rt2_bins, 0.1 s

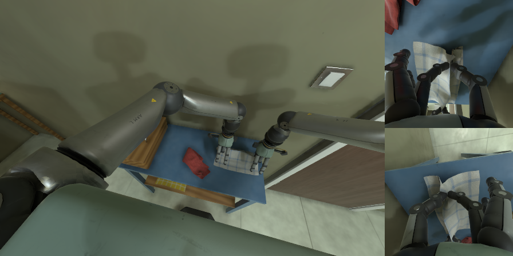R 521 -262 55, 0 0 -100, -100 6 0, 0, tips 0 -13 144, 23 78 145, 0 4 144, -23 78 145. L 534 -69 57, -1 0 -100, 100 0 -1, 0, tips 0 12 145, 23 -80 144, 0 -5 147, -23 -87 141. Base. Camera 130 15 729, 60 14 -79, 23 -97 0

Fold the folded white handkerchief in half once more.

0 128 128 130 128 128 128 255 128 128 128 128 128 128 128 128 128 128 128 128 127 129 130 128 128 128 254 128 128 128 128 130 129 128 128 128 128 128 128 128 128 128
